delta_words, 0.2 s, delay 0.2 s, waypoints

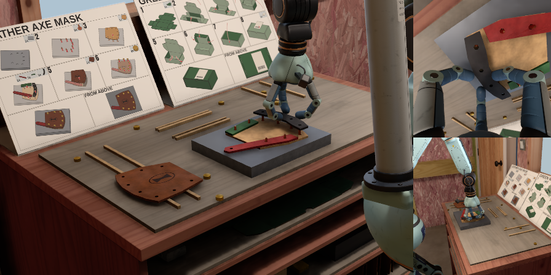R 154 575 1412, -6 100 0, -95 -5 32, 32, tips 0 -24 132, 22 15 133, -20 9 132. Base. Camera 630, -2 40 92, 100 4 0

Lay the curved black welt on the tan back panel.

R down 10 tipaway 0 close 14t500502499i495497498m502502500 B500500500
